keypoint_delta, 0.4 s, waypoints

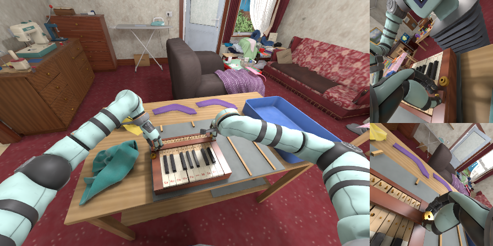R 145 456 399, -1 100 -1, 9 1 100, 16, tips 13 26 104, 20 54 104, 5 55 105. L -113 458 336, 1 100 0, -85 1 52, 16, tips 13 -25 105, 20 -53 106, 6 -54 105. Base. Head -12 33. Camera 547, 3 69 73, 100 -4 0

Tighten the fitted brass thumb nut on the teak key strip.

R500499500493501522510500484t501515495i499494498m499491497 L503500502512499507484499491t500500500i500500500m500500500 B500501500 E501500
